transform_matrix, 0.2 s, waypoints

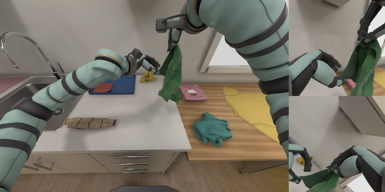R 509 -95 1267, 42 0 -91, 91 0 42, 0, tips 14 38 103, 18 47 105, 4 45 104. L 524 -54 1176, 9 -85 -52, -98 0 -17, 26, tips 13 -20 104, 18 -58 105, 3 -59 105. Base. Head 0 35. Camera 153 0 1365, 73 0 -68, 0 -100 0
right matrix: 0.003 0.908 0.420 0.509 1.000 -0.002 -0.001 -0.095 0.000 0.420 -0.908 1.267; gripper: 0.000; thumb: 0.014 0.038 0.103; index: 0.018 0.047 0.105; middle: 0.004 0.045 0.104
left matrix: -0.150 -0.985 0.088 0.524 -0.526 0.004 -0.850 -0.054 0.837 -0.173 -0.519 1.176; gripper: 0.026; thumb: 0.013 -0.020 0.104; index: 0.018 -0.058 0.105; middle: 0.003 -0.059 0.105
base: 0.000 0.000 0.000
head: 0.000 0.611

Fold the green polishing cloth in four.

right matrix: 0.003 0.908 0.420 0.510 1.000 -0.002 -0.002 -0.095 -0.001 0.420 -0.908 1.267; thumb: 0.016 0.062 0.089; index: 0.017 0.027 0.095; middle: 0.004 0.037 0.100
left matrix: -0.150 -0.985 0.089 0.524 -0.526 0.004 -0.850 -0.062 0.837 -0.174 -0.519 1.172
